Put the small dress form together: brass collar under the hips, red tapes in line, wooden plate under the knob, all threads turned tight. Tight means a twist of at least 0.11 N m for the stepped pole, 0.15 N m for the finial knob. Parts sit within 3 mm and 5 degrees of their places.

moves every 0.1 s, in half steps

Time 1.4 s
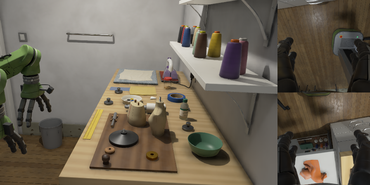C519 R405606385500600500518500598126t518426647i518574647m482574647r482426647e337558350 L394606465500600500482500402126t518574647i518426647m482426647r482574647e328567434

R498498499 L498498499
R498492499 L498492499
R496480498e500482500 L498480499e500482500
R496464498e500466500 L497462497e500466500
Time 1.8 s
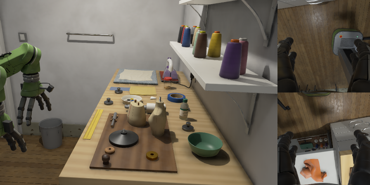C519 R405603385500600500518500598126t518426647i518574647m482574647r482426647e337557350 L395604465500600500482500402126t518574647i518426647m482426647r482574647e328565434

R497450497e502456501 L497450497e500454500
R497448497e502452501 L496448498e502452501
R499450497e502452501 L496450498e502452501
R498458499e502456501 L498456499e500458500
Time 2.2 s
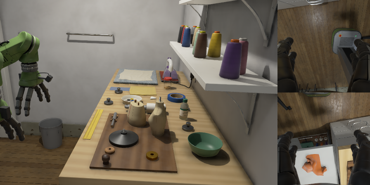C519 R405593385500600500518500598126t518426647i518574647m482574647r482426647e337547350 L394593465500600500482500402126t518574647i518426647m482426647r482574647e328555434

R498472499e500466500 L498472499e500470500
hold
hold
hold
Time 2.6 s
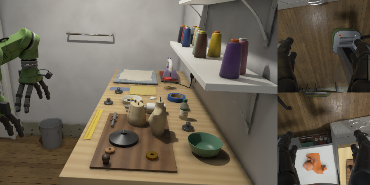C519 R405591385500600500517500598126t518426647i518574647m482574647r482426647e337543350 L394591465500600500482500402126t518574647i518426647m482426647r482574647e328552434

hold
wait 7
B501501500
B504505503
B510512507
